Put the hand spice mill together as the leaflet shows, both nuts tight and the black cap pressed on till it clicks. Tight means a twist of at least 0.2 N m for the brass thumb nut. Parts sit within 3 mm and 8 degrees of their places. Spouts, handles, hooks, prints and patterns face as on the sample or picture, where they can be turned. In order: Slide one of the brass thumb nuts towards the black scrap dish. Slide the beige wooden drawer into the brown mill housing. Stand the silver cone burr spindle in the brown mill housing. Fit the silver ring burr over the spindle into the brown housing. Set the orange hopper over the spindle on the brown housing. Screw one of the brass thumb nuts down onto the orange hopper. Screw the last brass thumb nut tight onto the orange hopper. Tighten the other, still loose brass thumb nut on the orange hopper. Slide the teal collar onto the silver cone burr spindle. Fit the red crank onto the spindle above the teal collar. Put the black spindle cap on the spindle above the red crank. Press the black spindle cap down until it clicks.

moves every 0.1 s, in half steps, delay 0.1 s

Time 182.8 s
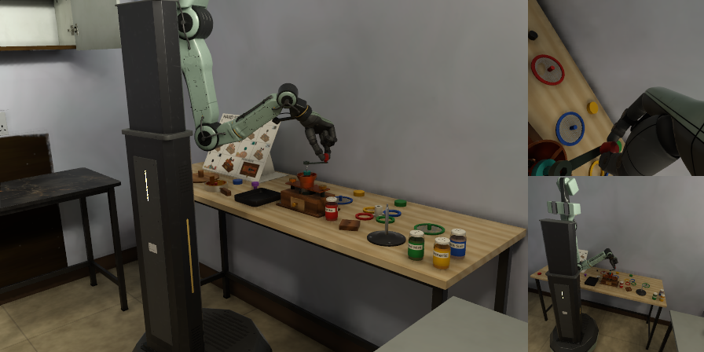C514 R553593684529592472568501574006t524538649i526572650m508554576r487552567e447576702

R499508502500498500500
R500508500
R498510499496500495500
R497510501493500493500
R495508504491500492500
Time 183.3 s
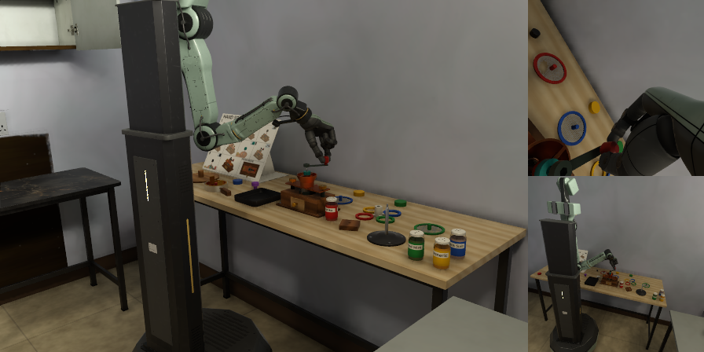C514 R553596683530591471567501574006t524538649i526572650m508554576r487552567e445576703

R498506503492502490500
R502506494494516494500
R505502482497530498500
R502500478498536499500
R501500479500538500500
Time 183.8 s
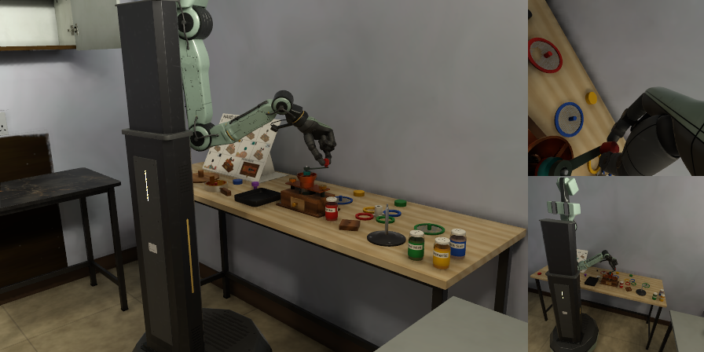C514 R553597682531587462576502565006t524538649i526572650m508554576r487552567e439576705

R500500478500538500500
R498498480498538499500
R497498479498536499500
R495500478500536500500
R494500480500538500500
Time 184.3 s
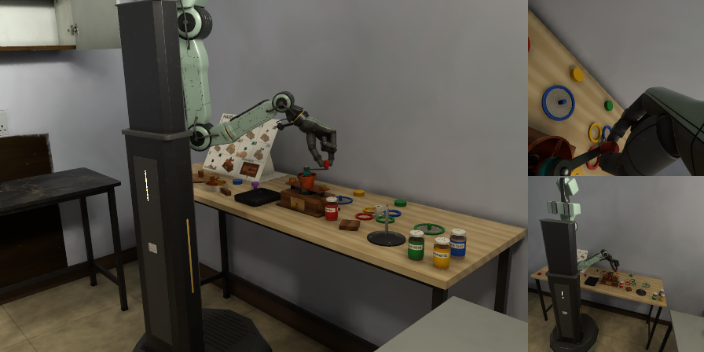C514 R552597675515587453594502534006t525538649i526572650m508554576r487552567e438576706

R493498481498538499500
R492498483498536499500
R490500482499536502500
R487502483499536502500
R489500484500534500500
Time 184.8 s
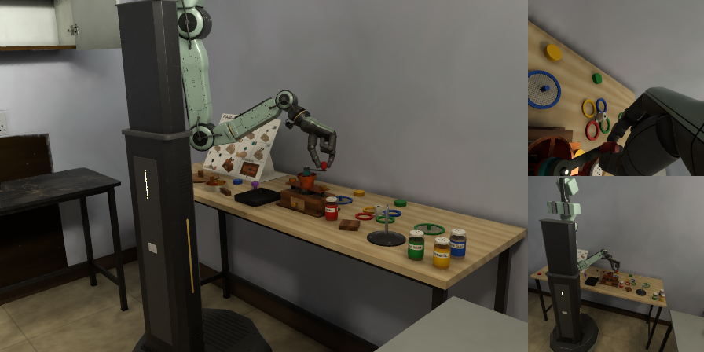C514 R549597670498587451600501499006t525538649i526572650m508554576r487552567e441576706

R492502490503522499500
R498506496
R498510499504500500500
R498508499507498500500
hold
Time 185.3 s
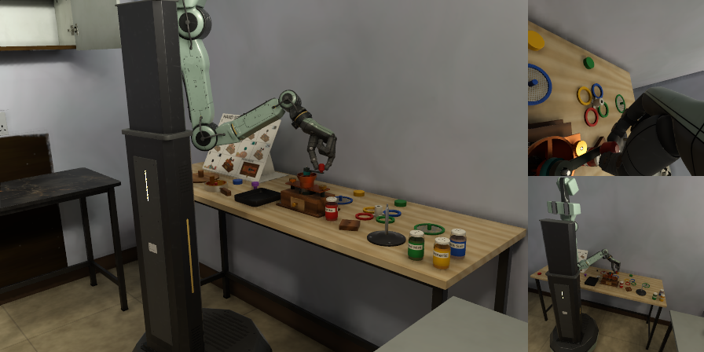C514 R547599667490588454598502482006t524538649i526572650m508554576r487552567e443576706

hold
hold
R500500500t502513496i499486495
Rt501500500i500499500
Rt500499500i500501500
Ri501501500
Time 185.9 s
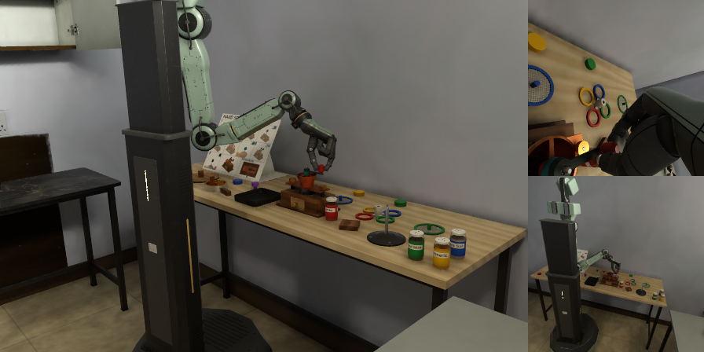C514 R547599667490589456598502482008t524537649i525573651m508554576r487552567e442576705

Rt500500499
Rt500499500i500501500
Rt500496500i500505500m500500501r500500501
Rt497495500i497507499m500499506r500498505
Rt496497500i496505500m500498509r500499506
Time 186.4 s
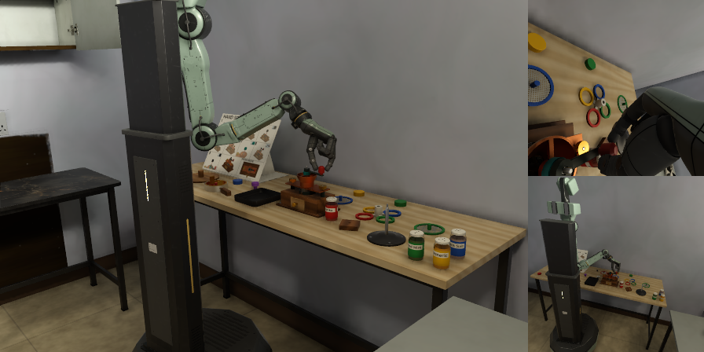C514 R547599667491589456598502482012t524534649i526576651m508554576r487552567e442576705

Ri496502500m500498509r500499506
Rt498500500i497500500m500500507r500499506
R500498500r500498505
Rm500500503r500498504
R500498500r500499503
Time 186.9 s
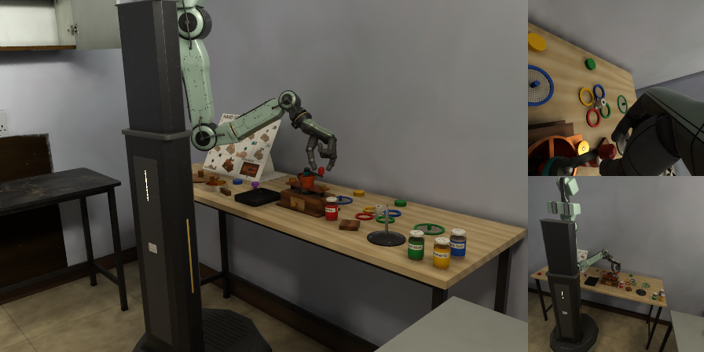C514 R547599667491589456598502482017t520531649i521581650m508552588r487549577e442576705

R500486500m500500501
R500466500t499501500
R497454517503500499500
R494452543507496500500
R492470568509492501500
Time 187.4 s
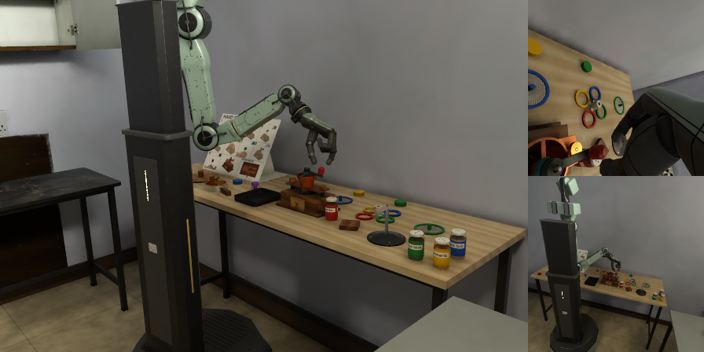C514 R547593668491590457598501483016t520532649i521581650m508552590r487548580e444576705

R490498586512492500500
R488520594513490501500
R487532596514488500500
R486536593514488500500
R487534591516488501500
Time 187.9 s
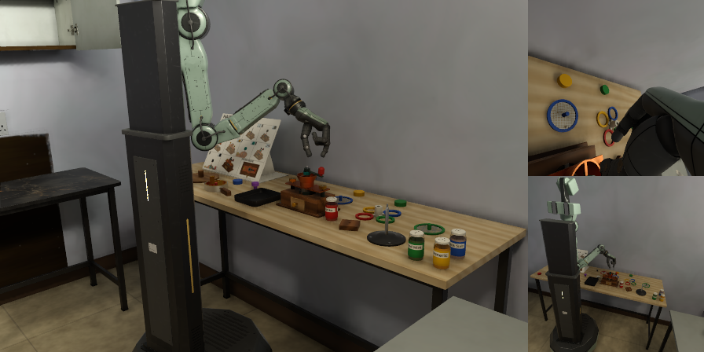C514 R544593692495594465600503492016t519532649i521581650m508552590r487548580e440576706

R489536592519488500500
R488536594519488500500
R488536594517488499500
R489534592517488499500
R489536592517488499500
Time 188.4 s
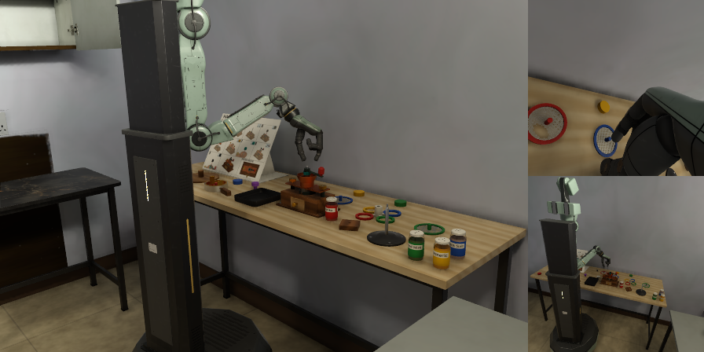C514 R541602718498598479600503503016t519532649i521581650m508552590r487548580e434576706

R488536594516488501500
R487538591516488501500
R490540591517488499500
R489548585514490500500
R490554576513490499500
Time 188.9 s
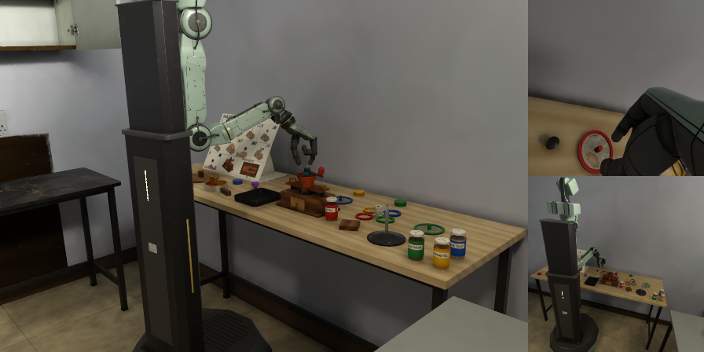C514 R537613744500600492599501515016t519532649i521581650m508552590r487548580e433576705

R492554557512492500500
R497548531509496501500
R499534513
hold
hold
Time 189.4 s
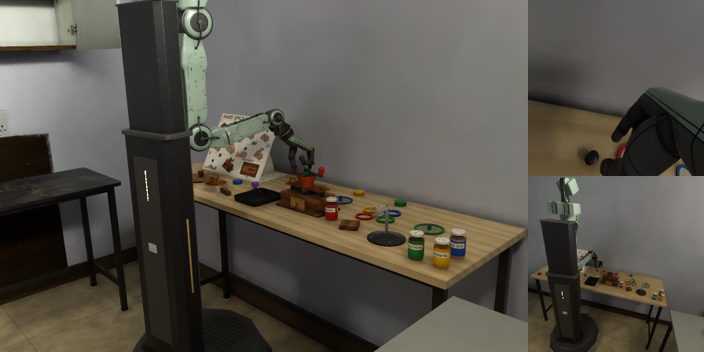C514 R536625757500600500598501520016t519532649i521581650m508552590r487548580e433576704

hold
hold
R498518506
R497536512
R495542511500498500500
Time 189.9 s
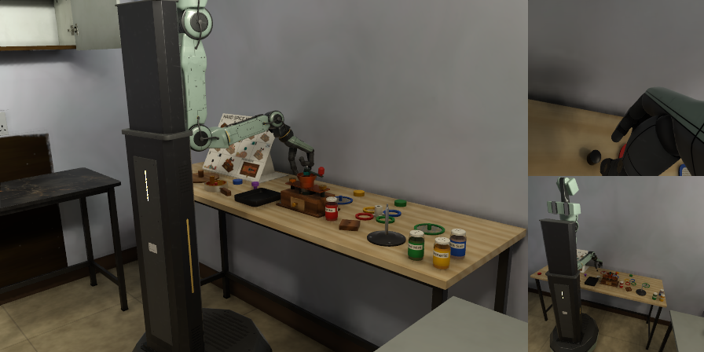C514 R536627758500600500598500520016t519532649i521581650m508552590r487548580e433576704

R498536506
R499530502501500498500
R500522500
hold
R500502500
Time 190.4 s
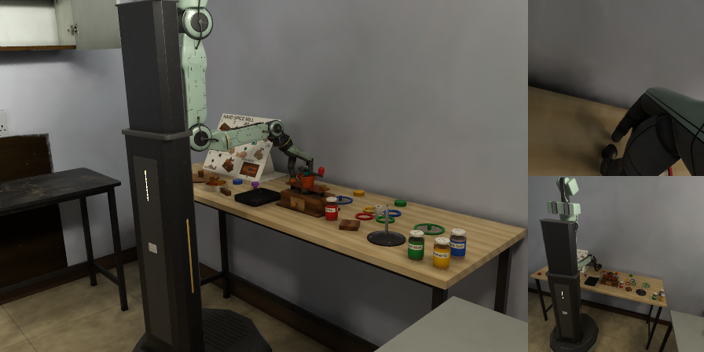C514 R535637759500600500598500521016t519532649i521581650m508552590r487548580e433576704

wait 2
Rt500502500i500497500
Rt500505500i500494500
Rt500505500
Rt500505500i501494500
Rt500504500i501494500
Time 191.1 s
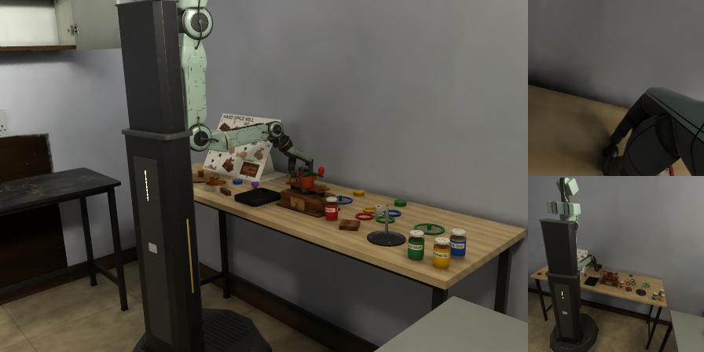C514 R535637759500600500598500521009t520536649i521576650m508552590r487548580e433576704

Rt500501500i500498500
Rt501507498i501492498m500500499r500500499
Rt501515495i502486495m500499496r500500496
Rt502519494i503481493
Rm500500496r500500496
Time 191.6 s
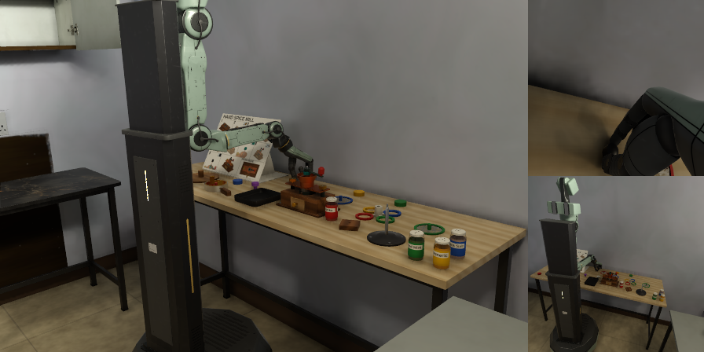C514 R535637759500600500598500521006t520538649i521573651m508552588r487548578e433576704

Rt501520494i503481493m500500496r500500497
Rt502520494m500500496r500500497
Rm500500496r500500497
R500496500m500500496r500501497
R499480497500498500500
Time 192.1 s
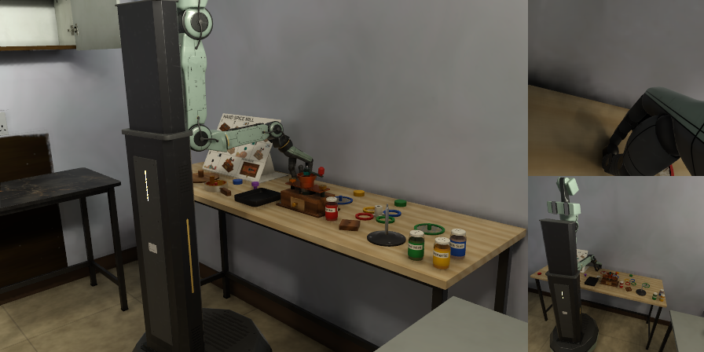C514 R535637759500600500598500521005t519539649i521572650m508552582r487548573e433576704

R501462491500496500500m500500497r500501497
R500446469500492500500
R499438445500488500500m500501498r500501498
R499442426499486502500
R501448416499486502500m500502498r500502499
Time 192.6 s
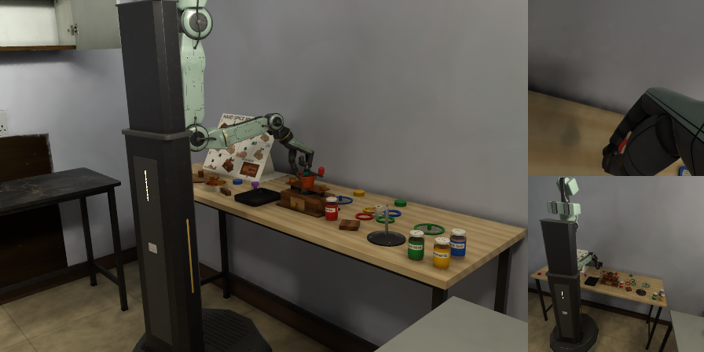C514 R535625753501600501596499527005t519539649i521572650m508552577r487550569e429576703

R501454413500484500500
R499460412500482500500
R499462412497482501500
R502462411497482501500
R503460409499482502500
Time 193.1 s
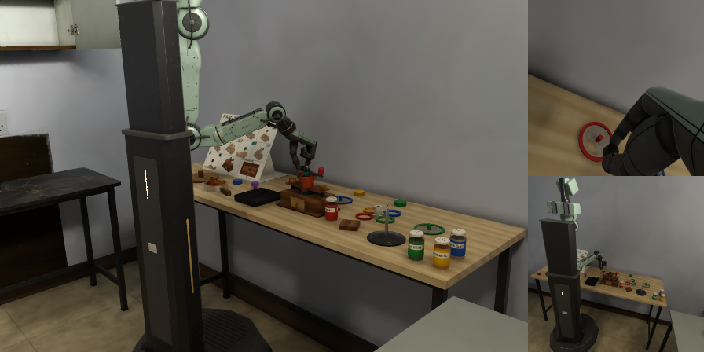C514 R535613729501600501591499542006t519539649i521572650m508554576r487552568e426576706

R501458408499482502500
R500460407499482502500
R501460406499482502500
R502458407498482503500
R502460407498484503500
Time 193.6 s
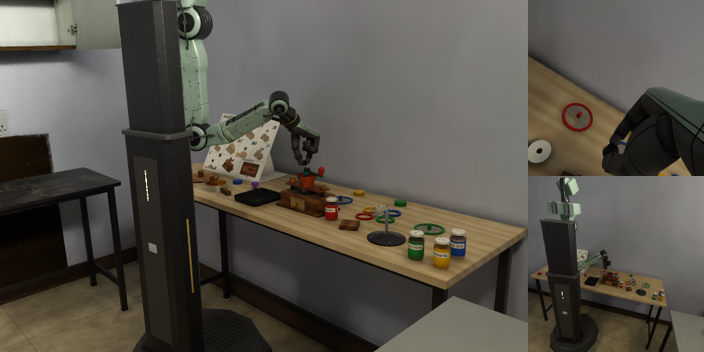C514 R535601703501600501582498557006t519539649i521572650m508554576r487552568e437576706

R502466411499488502500
R502474423499490502500
R501494446498492503500
R500516469
R500518488
